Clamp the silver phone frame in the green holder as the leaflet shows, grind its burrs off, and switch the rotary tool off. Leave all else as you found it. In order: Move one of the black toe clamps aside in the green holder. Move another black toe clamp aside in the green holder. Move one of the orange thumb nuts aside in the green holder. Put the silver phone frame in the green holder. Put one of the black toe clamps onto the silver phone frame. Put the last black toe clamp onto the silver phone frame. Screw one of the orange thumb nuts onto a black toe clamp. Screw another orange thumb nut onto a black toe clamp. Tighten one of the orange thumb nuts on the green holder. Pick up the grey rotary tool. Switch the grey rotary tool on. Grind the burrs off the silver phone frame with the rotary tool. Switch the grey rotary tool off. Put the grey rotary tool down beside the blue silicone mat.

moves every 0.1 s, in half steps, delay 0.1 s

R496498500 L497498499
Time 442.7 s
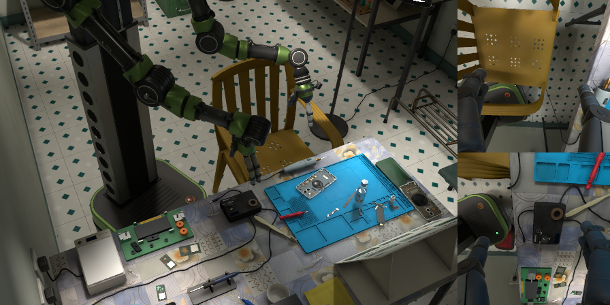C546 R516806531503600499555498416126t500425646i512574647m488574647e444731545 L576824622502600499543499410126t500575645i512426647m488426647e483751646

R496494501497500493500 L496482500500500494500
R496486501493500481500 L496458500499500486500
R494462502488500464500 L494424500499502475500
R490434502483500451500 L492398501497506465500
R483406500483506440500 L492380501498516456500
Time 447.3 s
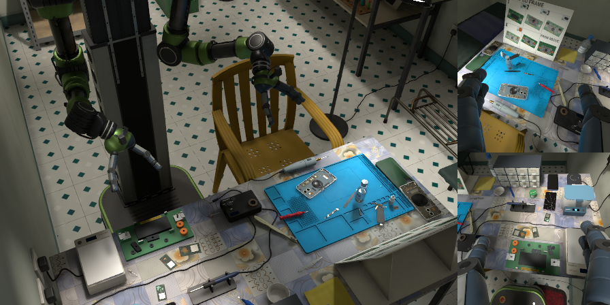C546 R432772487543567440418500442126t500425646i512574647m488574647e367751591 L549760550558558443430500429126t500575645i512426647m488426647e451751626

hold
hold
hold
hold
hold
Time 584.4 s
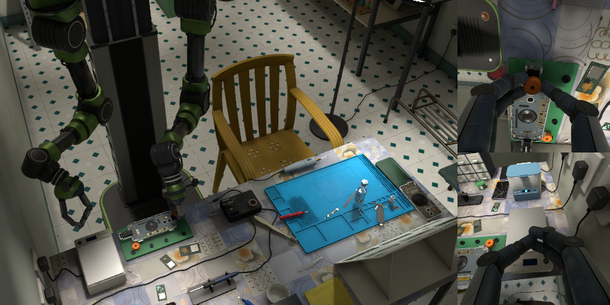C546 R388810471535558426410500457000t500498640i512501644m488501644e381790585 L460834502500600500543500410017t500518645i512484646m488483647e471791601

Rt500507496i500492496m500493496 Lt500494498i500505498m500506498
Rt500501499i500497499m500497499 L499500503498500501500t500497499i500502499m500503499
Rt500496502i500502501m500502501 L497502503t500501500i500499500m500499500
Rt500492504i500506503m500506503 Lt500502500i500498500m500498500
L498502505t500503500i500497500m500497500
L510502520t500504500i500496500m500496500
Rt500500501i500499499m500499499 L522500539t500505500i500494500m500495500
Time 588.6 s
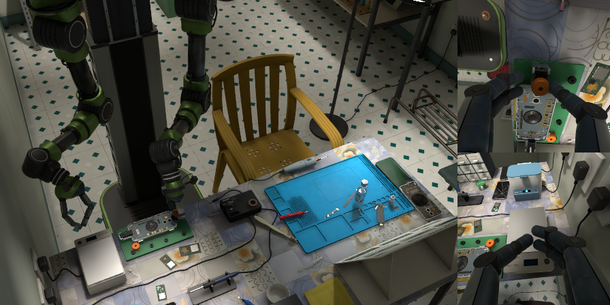C546 R388810471535558426410500457000t500491643i512505646m488505646e381790585 L457834504500600499543499410035t500529646i512477647m488478646e471791603

Rt500524484i500480487m500480487 L547498477m500499500
Rt500515491i500487492m500487492 L559498509
Rt500507496i500493496m500493496 L563500525i500511498
Rt500501499i500498499m500498499 L530500527i500514497
Rt500496503i500502502m500502502 L486500525i500510498m500510499
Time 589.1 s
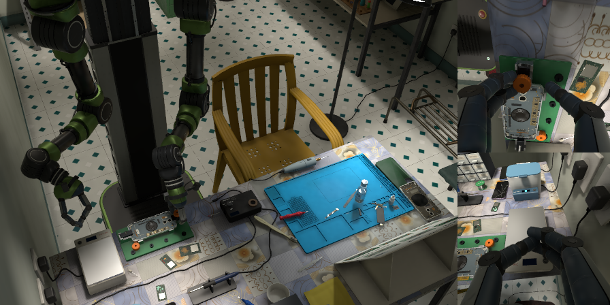C546 R388810471535558426410500457000t500500639i512500643m488500643e380790585 L462834499499600500543500410039t500525645i512470648m488467648e471790599

Rt500491504i500506503m500505503 L462500519i500502500m500513498
Rm500505502 L466498511i500498501m500511498
Lm500505499
Rt500500501i500499500m500499500 Lm500499500
Rt500515493i500488494m500488494
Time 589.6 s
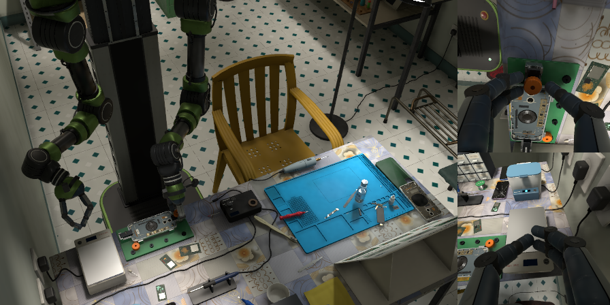C546 R388810471535558426410500457000t500491643i512506646m488505646e381790585 L460834502500600500543500410030t500525645i512477647m488479646e471791602

Rt500526485i500479488m500479488
Rt500524484i500480488m500480488 L506500510
Rt500515491i500486492m500486492 L519500531500502500500
Rt500507496i500492496m500492496 L513500538
Rt500501499i500497499m500497499 L476498516
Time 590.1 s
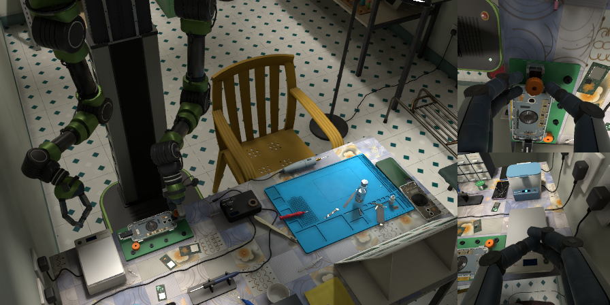C546 R388810471535558426410500457000t500500639i512500644m488500643e381790585 L460834504500600500543500410031t500525645i512477647m488477646e471791603

Rt500496502i500502501m500502501 L449498479
Rt500492504i500505503m500506503 L462498442
Ri500505502 L494500436t500493499
L533498459t500496499
Rt500499500i500500499m500499500 L554500494t500499500
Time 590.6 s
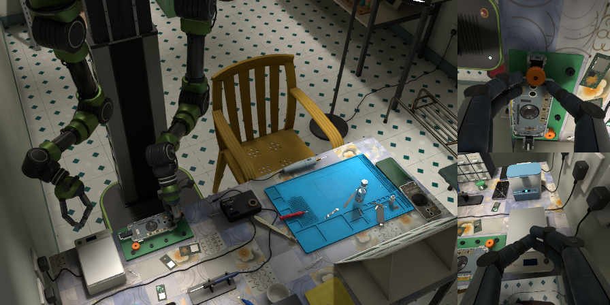C546 R388810471535558426410500457000t500494642i512504646m488505646e381790585 L456834499500600500542500409032t500526646i512476647m488477646e470790599

Rt500514492i500488494m500488493 L565500517500500500500
Rt500525484i500479488m500479487 L554500533t500501500i500513497
Rt500524484i500480488m500480487 L526500554i500512497
Rt500514492i500487493m500487493 L481500557i500504499m500512498
Rt500506497i500493497m500492497 L436498529i500499501m500509499
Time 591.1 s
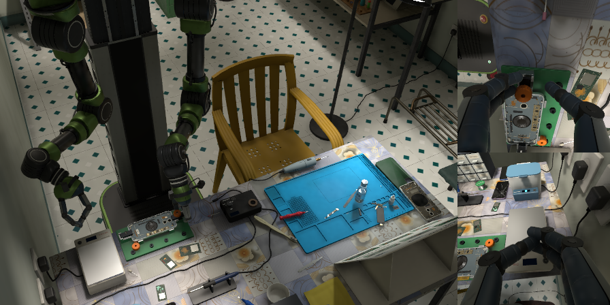C546 R388810471535558426410500457000t500500638i512500643m488500643e381790585 L465834502499600500542501409034t500525645i512477646m488470647e472791602

Rt500501500i500498500m500497500 L423498485m500502500
Rt500495502i500502501m500502501 L455498445
Rt500491503i500506502m500505502 L494500436t500495499i500499500
Rt500492503i500505502m500505502 L534498461m500499500
L554498494
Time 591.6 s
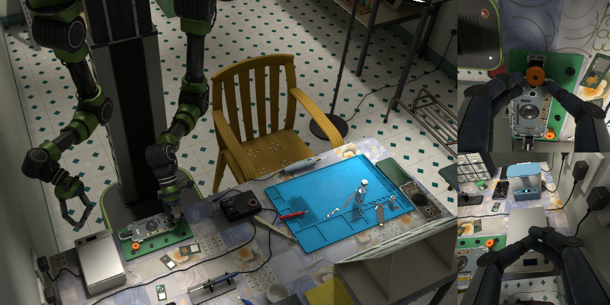C546 R388810471535558426410500457000t500496640i512502645m488502645e381790585 L456834499500600500542500409032t500526645i512476647m488477646e470790598

Rt500500501i500499500m500499500 L563498518
Rt500515493i500488494m500488494 L554500534i500513498
Rt500526485i500479488m500479488 L526500556i500513498
Rt500524485i500480488m500480488 L484500558i500505499m500512498
Rt500514491i500487492m500487492 L436500529i500499500m500509498
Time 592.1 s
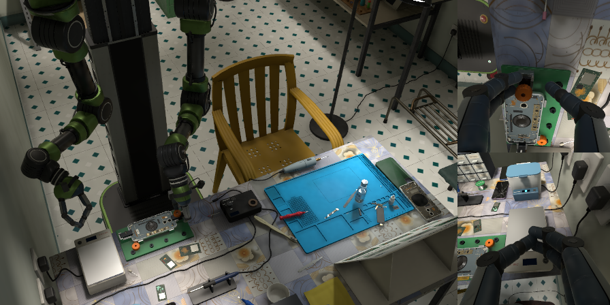C546 R388810471535558426410500457000t500498640i512501644m488501644e381790585 L465834502499600501542501409034t500525645i512477646m488470647e472791602

Rt500507496i500492496m500492496 L423498485m500502499
Rt500501499i500497499m500497499 L455498445m500499500
Rt500496502i500502501m500502501 L494500436
Rt500492504i500506503m500506503 L534498461m500499501
L554498494
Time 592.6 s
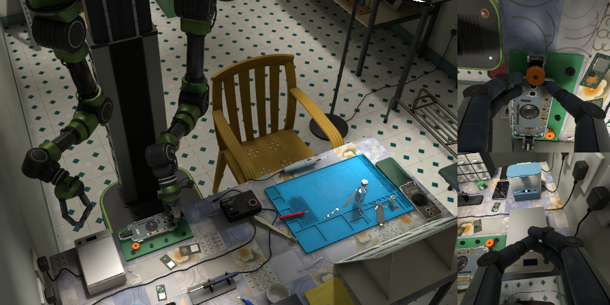C546 R388810471535558426410500457000t500498640i512501644m488501645e381790585 L456834499500600500542500409032t500526645i512476646m488476646e470790598

Rt500493503 L565500517i500508499
Rt500499500i500499499m500499499 L556500534i500513498
Rt500514493i500488494m500488494 L526500556i500513498m500506499
Rt500526485i500479488m500479488 L482500559i500505499m500513498
Rt500524485i500480488m500480488 L436500529i500499500m500510498
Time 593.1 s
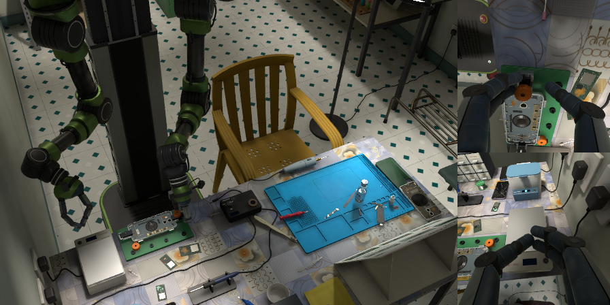C546 R388810471535558426410500457000t500494641i512503645m488503645e381790585 L465834502499600501542501409035t500525645i512477646m488470648e472791602

Rt500515491i500487492m500487492 L423498485m500502499
Rt500507496i500492496m500492496 L455498445m500499500
Rt500501499i500497499m500497499 L495500438
Rt500496502i500502501m500502501 L534498461
Rt500492504i500506503m500506503 L554498496
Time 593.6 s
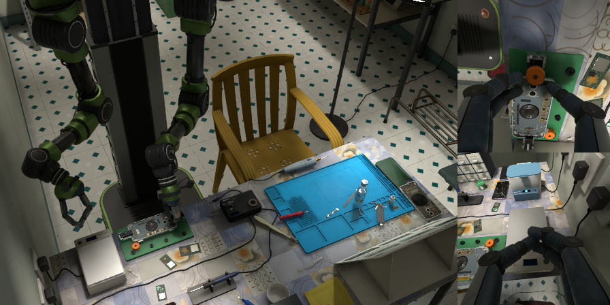C546 R388810471535558426410500457000t500499640i512500644m488500644e381790585 L456834499500600500542500409032t500526645i512476646m488477646e470790598

Ri500505502m500505502 L565500517i500508499
L551500525i500513498
Rt500499500i500499499m500499499 L508500527i500512498
Rt500514493i500488494m500488494 L470500522i500504499m500513498
Rt500525484i500479488m500479488 L461498515i500499500m500512498
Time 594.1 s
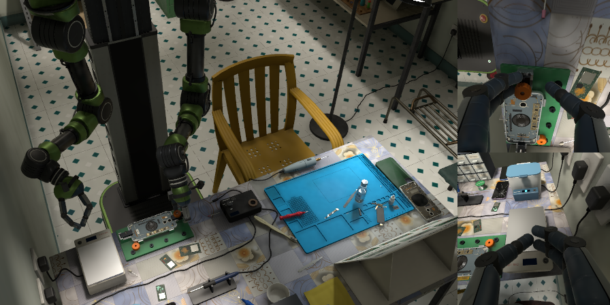C546 R388810471535558426410500457000t500491643i512505646m488505646e380790585 L464834501499600501542501409036t500525645i512477646m488468648e471790601

Rt500524484i500480488m500480488 Li500498501m500509498
Rt500515491i500487493m500486493 Lm500502500
Rt500507496i500493496m500493496 Lm500498500
Rt500502499i500497499m500497499 Lm500497501
Rt500496502i500502501m500502501 L501498502t500498500i500502500m500499501
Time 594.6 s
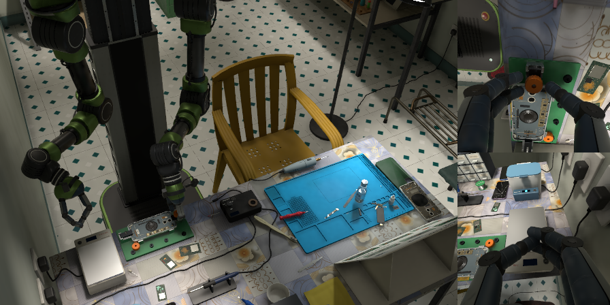C546 R388810471535558426410500457000t500499639i512500644m488500644e381790585 L459834502500600500542500409031t500525645i512476647m488478646e471791602

Rt500492504i500506503m500506503 L495478498494502502500i500503499m500502500
Rt500492503 L488454492487500505500t500499500i500501500m500501500
L485442489481482523500
Rt500500501i500499499m500499499 L485448489479456545500
Rt500515493i500488494m500488494 L487462490483432565500
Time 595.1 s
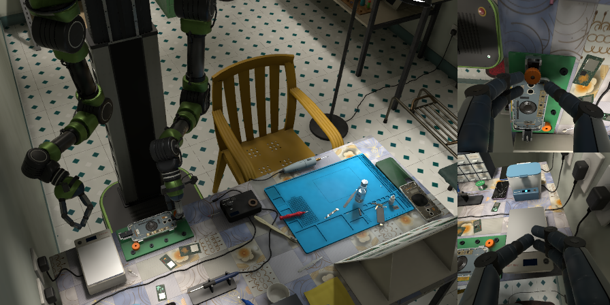C546 R388810471535558426410500457000t500491643i512506646m488506647e381790585 L458829501496600495543497410028t500523645i512478647m488478647e471791602

Rt500526485i500479488m500479488 L487474490487420576500
Rt500524484i500480488m500480488 L486480486493414580500
Rt500515491i500486493m500486493 L484484487495414581500
Rt500507496i500492496m500492496 L479486485500412582500
Rt500501499i500497499m500497499 L477490485504412580500
